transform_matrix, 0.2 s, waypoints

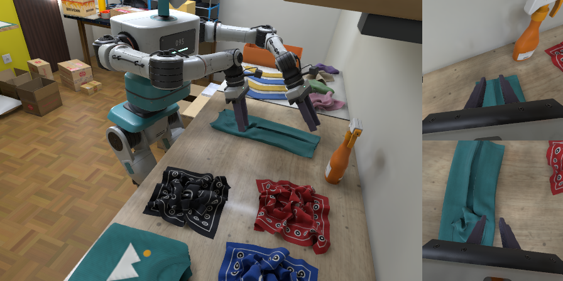R 458 19 914, 32 6 -95, 18 -98 0, 37. L 686 148 952, 64 2 -77, 3 -100 -1, 38. Base. Camera 820 -808 1466, -42 70 -58, 82 57 9
right matrix: 0.931 0.182 0.315 0.458 0.172 -0.983 0.060 0.019 0.321 -0.002 -0.947 0.914; gripper: 0.037
left matrix: 0.768 0.032 0.640 0.686 0.021 -0.999 0.024 0.148 0.640 -0.005 -0.768 0.952; gripper: 0.038
base: 0.000 0.000 0.000

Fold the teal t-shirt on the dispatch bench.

right matrix: 0.863 0.298 0.409 0.524 0.267 -0.955 0.133 -0.023 0.430 -0.005 -0.903 0.939; gripper: 0.040
left matrix: 0.761 -0.229 0.607 0.676 -0.183 -0.973 -0.137 0.145 0.622 -0.007 -0.783 0.952; gripper: 0.040
